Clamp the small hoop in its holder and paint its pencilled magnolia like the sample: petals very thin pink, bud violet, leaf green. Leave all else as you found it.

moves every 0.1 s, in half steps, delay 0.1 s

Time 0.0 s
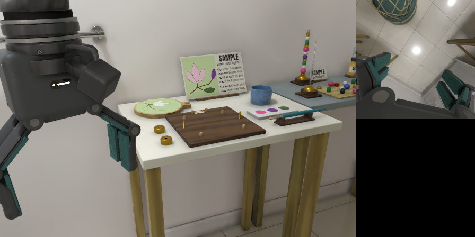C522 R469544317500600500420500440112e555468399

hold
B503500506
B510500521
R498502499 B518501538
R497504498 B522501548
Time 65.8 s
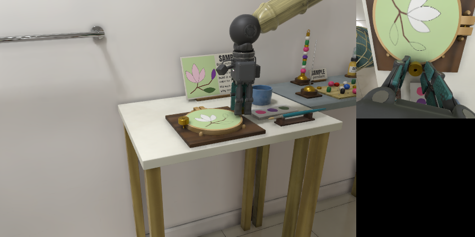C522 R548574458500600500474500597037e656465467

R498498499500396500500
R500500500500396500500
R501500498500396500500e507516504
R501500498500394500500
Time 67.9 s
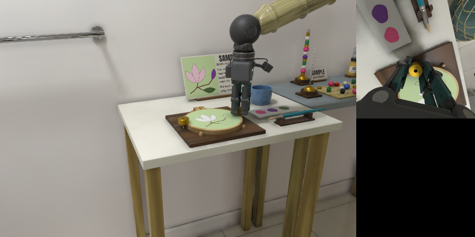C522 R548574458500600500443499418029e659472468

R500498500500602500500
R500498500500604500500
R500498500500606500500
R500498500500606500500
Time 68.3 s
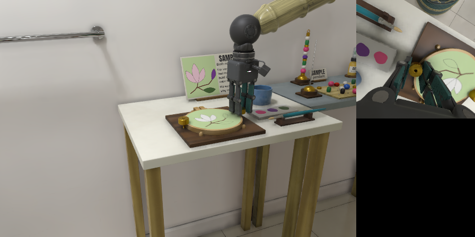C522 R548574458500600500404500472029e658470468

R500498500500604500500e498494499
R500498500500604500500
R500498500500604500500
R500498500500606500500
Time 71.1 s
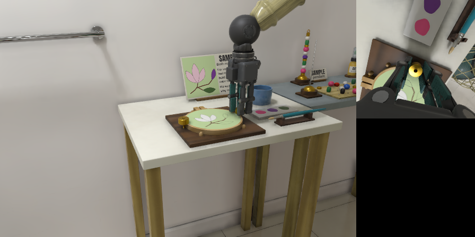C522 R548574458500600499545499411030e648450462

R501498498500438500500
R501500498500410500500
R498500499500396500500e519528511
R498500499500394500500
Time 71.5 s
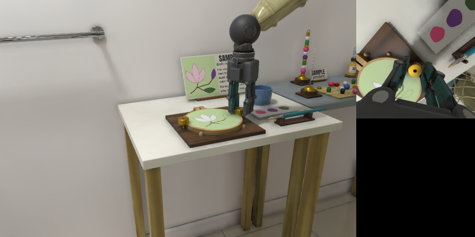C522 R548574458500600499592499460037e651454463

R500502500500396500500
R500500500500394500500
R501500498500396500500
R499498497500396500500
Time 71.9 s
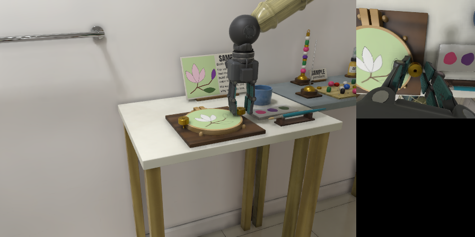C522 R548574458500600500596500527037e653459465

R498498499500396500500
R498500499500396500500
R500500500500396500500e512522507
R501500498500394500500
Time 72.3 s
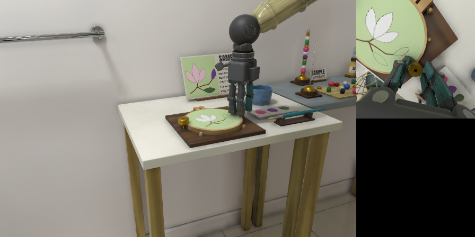C522 R548574458500600500541500591037e655462466

R500500500500394500500
R498500499500396500500
R498498499500396500500
R501498498500396500500
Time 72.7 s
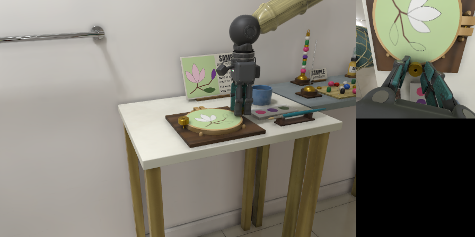C522 R548574458500600500475500597037e656465467

R501500498500394500500
R498500499500394500500e507518504
R498500499500394500500
R500500500500396500500
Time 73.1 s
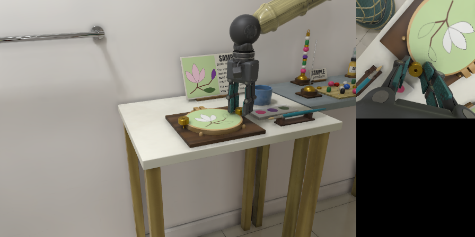C522 R548574458500600500409500542037e658468467

R500498500500396500500
R498498499501394498500
R498500499501394498500
R501500498500394500500
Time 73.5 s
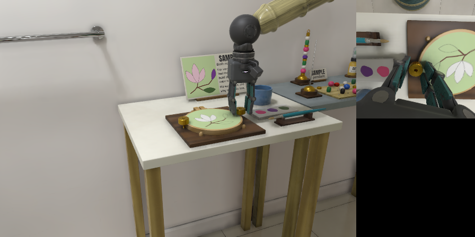C522 R548574458500600500406500466037e658469468

R501500498500394500500e510516503
R500498500500396500500
R498500499500396500500
R498500499500404500500
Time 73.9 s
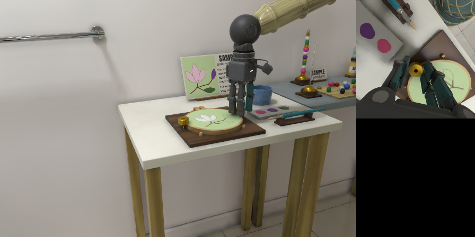C522 R548574458500600500456500410037e659472468

R501500498500438500500
R500498500500478500500
hold
hold
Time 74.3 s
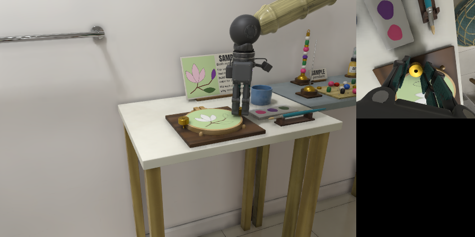C522 R548574458500600500473499404037e659472468

R499500497500514500484
R501500498500532500500
R501500498500562500500
R500498500500588500500e498496499
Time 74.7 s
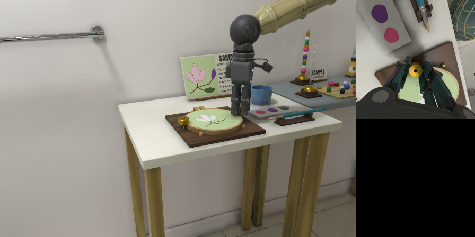C522 R548574458500600500451499413029e659472468

R500498500500602500500
R500498500500604500500
R500498500500606500500
R500498500500606500500
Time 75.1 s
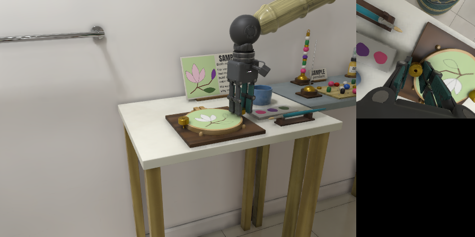C522 R548574458500600500402500481029e658470468

R500498500500606500500e497494498
R500498500500606500500
R500498500500606500500
R500498500500604500500
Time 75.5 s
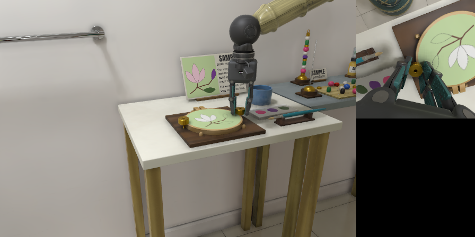C522 R548574458500600500417500556029e657468467

R500498500500606500500
R502498501500606500500e497492498
R502498501500606500500
R502498501500604500500
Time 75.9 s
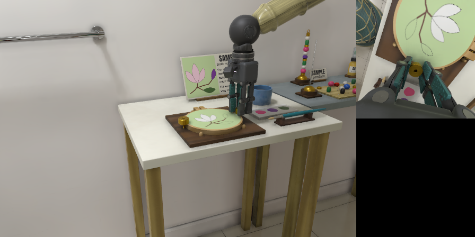C522 R548574458500600500471500596029e656466467

R502498501502604501490
R500498500502604501500
R501498498500606500500
R501498498500606500500e498488496
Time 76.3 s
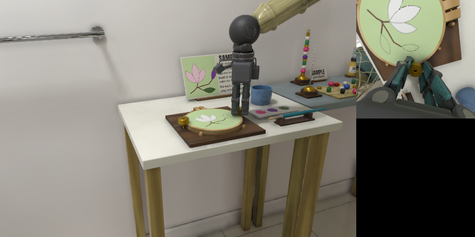C522 R548574458500600500546500589029e654462466

R503498499500604500500
R501498498500606500500
R501498498500604500500
R501498498500606500500
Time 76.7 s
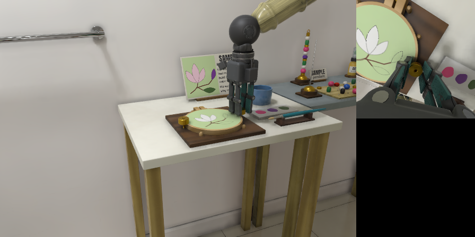C522 R548574458500600500595500531029e653459465

R501498498500606500500e496484495
R501498498500606500500
R501498498500604500500
R501498498500604500500
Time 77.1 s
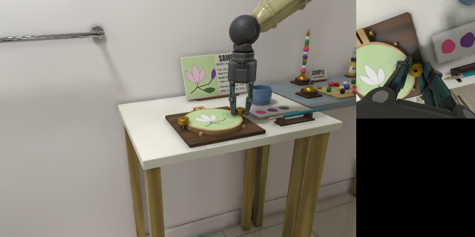C522 R548574458500600499589500455029e651455464

R501498498500606500500
R501498498500598500500e489480491
R501498498500562500500
R500498500500522500500
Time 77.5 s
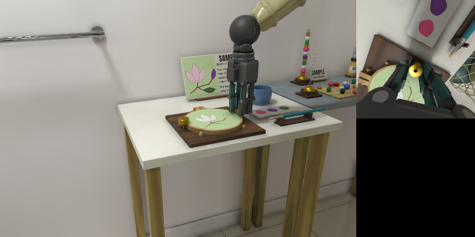C522 R548574458500600499543499410029e648451462

hold
hold
R500498500500486500510
R500498500500468500508
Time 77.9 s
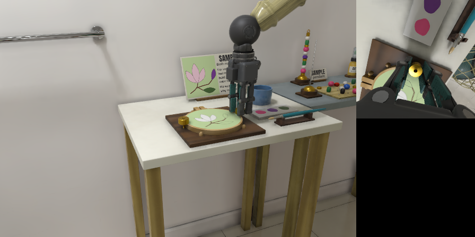C522 R548574458500600499545499411031e648451462

R500500500500438500500
R499500497500410500500
R499500497500398500500
R501500498500394500500
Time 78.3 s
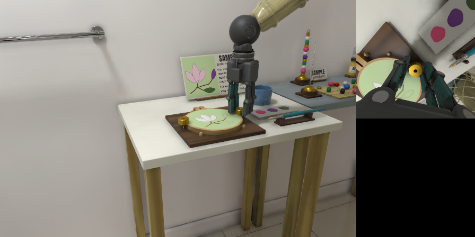C522 R548574458500600499591499459037e650454463

R500500500500394500500
R498498499502394501500e514524508
R498500499500394500500
R500500500500396500500
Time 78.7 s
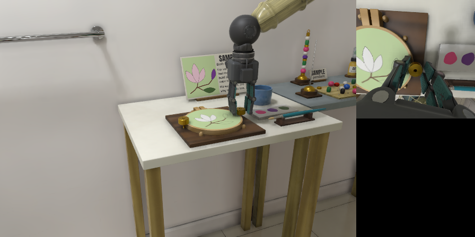C522 R548574458500600500593500536037e653459465

R500500500500396500500
R499500497500394500500
R499500497500394500500
R500498500500396500500
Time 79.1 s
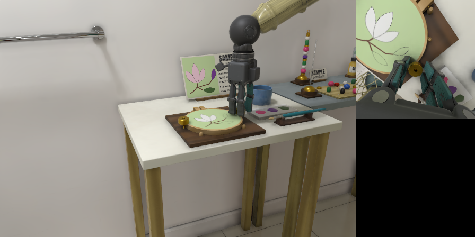C522 R548575458500600500541500591037e655462466

R500498500500396500500e509518505
R500500500500396500500
R500500500500394500500
R498500499500394500500
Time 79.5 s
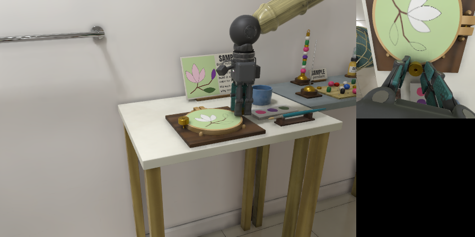C522 R548574459500600500465500594037e656465467

R499500497500394500500
R499500497500396500500
R500498500500396500500e507516504
R500498500501396498500
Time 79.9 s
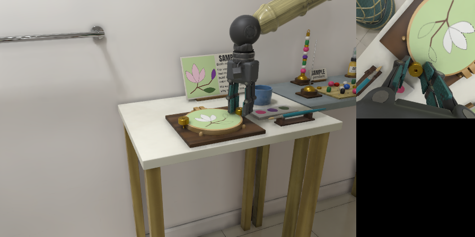C522 R548574458500600500410500543037e657468467

R500500500500394500500
R498500499500394500500
R501500498500396500500
R501500498500396500500
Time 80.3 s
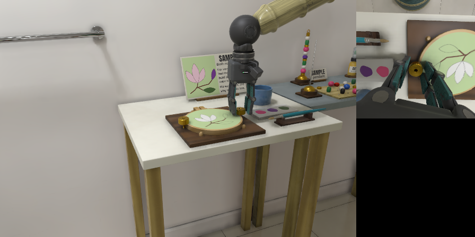C522 R548575458500600500406500467037e658470468

R498500499500394500500e505514503
R498498499500394500500
R500498500500396500500
R501500498500402500500
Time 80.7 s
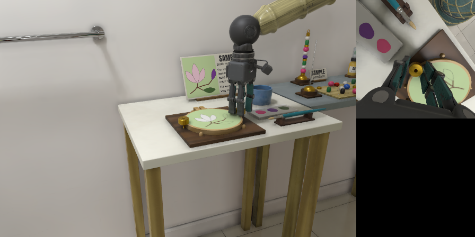C522 R548574458500600499448499415037e659472468

R499500497502438501500
hold
R498498499500496500500
hold
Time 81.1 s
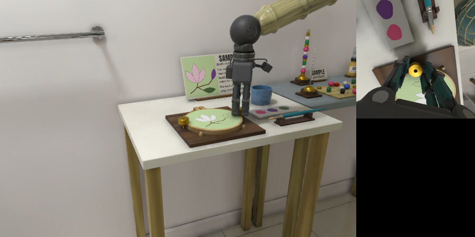C522 R548574458500600500474500404037e659473468

hold
R500500500500514500484
R500500500500532500500
R500498500500562500500
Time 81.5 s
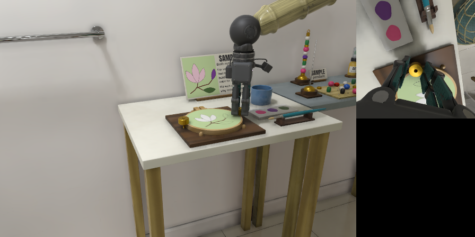C522 R548575458500600499463499407029e659472468

R500498500500590500500e498498499
R500498500500604500500
R500498500500606500500
R500498500500606500500
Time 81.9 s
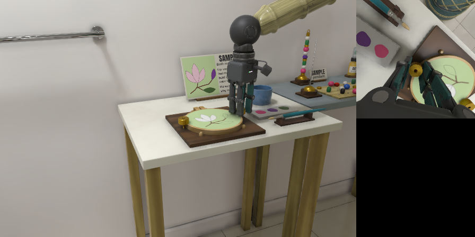C522 R548575458500600500412499453029e659471468

R500498500500606500500
R500498500500604500500
R500498500500606500500e498494499
R500498500500604500500
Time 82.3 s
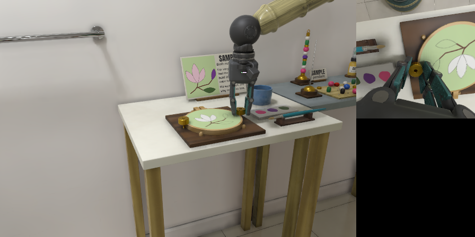C522 R548575458500600500408500539029e658469468

R500498500500604500500
R500498500500606500500
R500498500500606500500
R500498500500604500500
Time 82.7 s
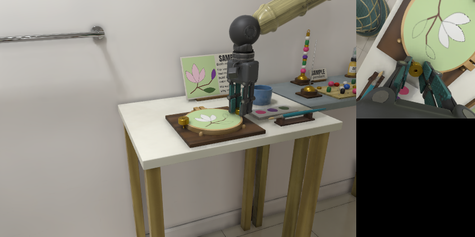C522 R548575458500600500461500592029e656466467

R500498500500604500500
R500498500500606500500e499492497
R500498500500606500500
R500498500502604501500
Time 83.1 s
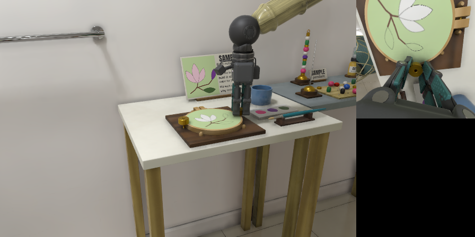C522 R548575458500600500538500593029e655464466

R500498500502604501500
R501498498502604501500
R501498498502606501500
R501498498502606501500
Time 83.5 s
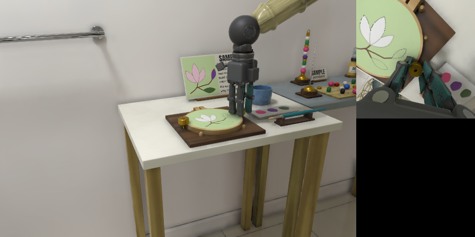C522 R548575458500600500587500549029e653460465

R501498498502606501500e496486495
R501498498502604501500
R501498498502604501500
R501498498502606501500
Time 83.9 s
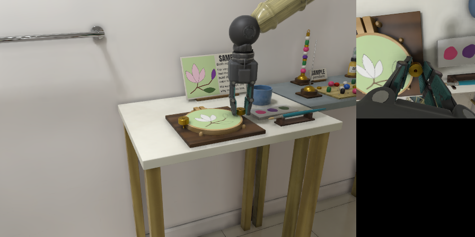C522 R548575458500600499593500464029e651457464

R501498498502606501500
R500498500502604501500
R500498500502598501500
R500498500502562501500
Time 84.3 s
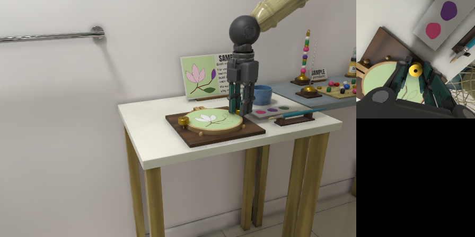C522 R548575458500600499546499411029e649452462

Re500498500
R500496500502504501500
hold
hold
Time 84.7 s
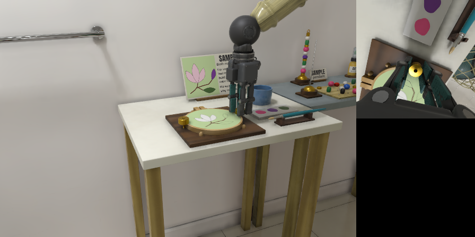C522 R548575458500600499542499409029e649452462

R500498500502486501510
R500498500502468501508
R500498500502438501500
R501500498501410498500
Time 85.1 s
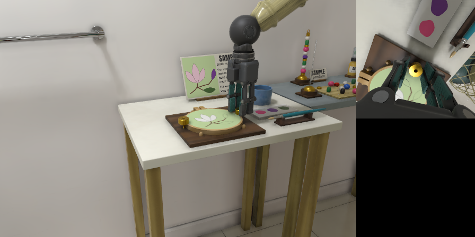C522 R548574459500600500562500422037e650453463

R499502497501396498500
R498500499500396500500e515526509
R500498500500396500500
R501500498500396500500
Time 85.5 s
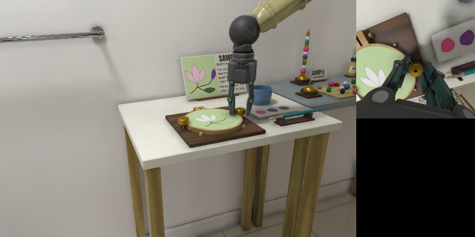C522 R548575458500600500599500488037e652458464

R499500497500394500500
R498500499500394500500
R500500500500394500500
R500500500500396500500e510520506
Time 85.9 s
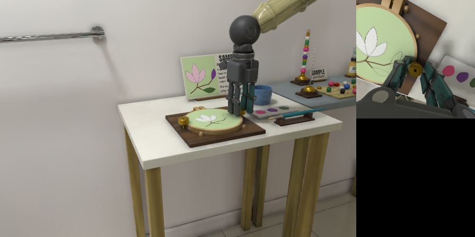C522 R548575458500600500573500569037e654461466

R500500500500394500500
R498498499500396500500
R499498497501396498500
R501500498501396498500
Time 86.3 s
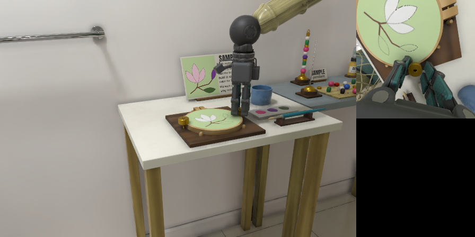C522 R548575458500600500513500599037e655464466

R500500500500396500500e511518504
R500500500500394500500
R500500500500394500500
R498498499500394500500
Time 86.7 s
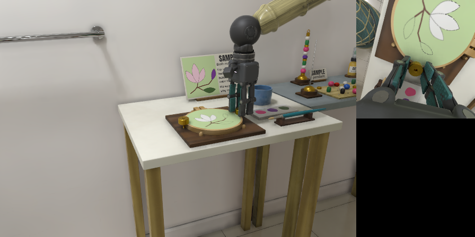C522 R548575458500600500433500574037e657467467

R499498497500394500500
R501500498501394498500e505514503
R500500500501394498500
R498500499500396500500
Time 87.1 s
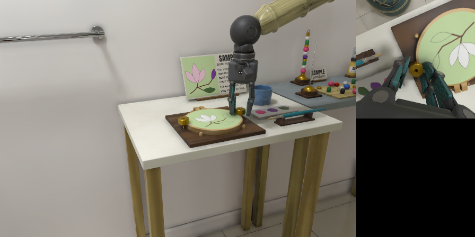C522 R548575458500600500400500504037e658470468

R498500499500396500500
R501500498500396500500
R500498500501394498500
R498498499501396498500e501510503
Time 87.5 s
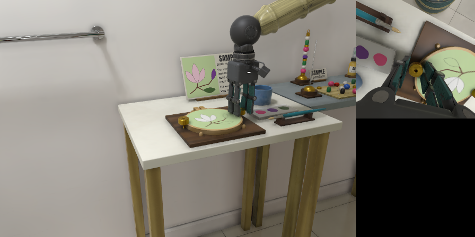C522 R548575458500600500420500441037e659471468

R498498499500396500500
R500500500500402500500
R500500500500438500500
hold
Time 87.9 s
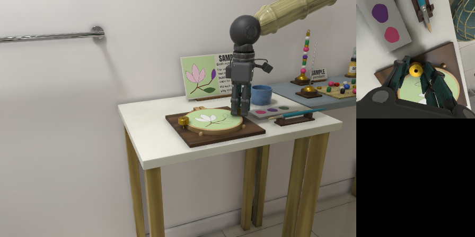C522 R548575459500600500472500404037e659473468

R499500497500496500500
hold
hold
R500498500500514500463
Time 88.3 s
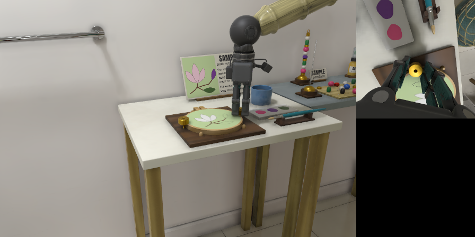C522 R548575458500600500474500404037e659473468

R498498499500532500500
R498498499500562500500
R500500500500590500500e498498499
R500500500500602500500
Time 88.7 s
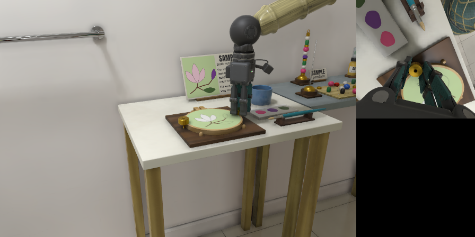C522 R548575458500600500436499423029e659472468

R500500500500604500500
R500500500500604500500
R500500500500604500500
R500500500500604500500e498494499
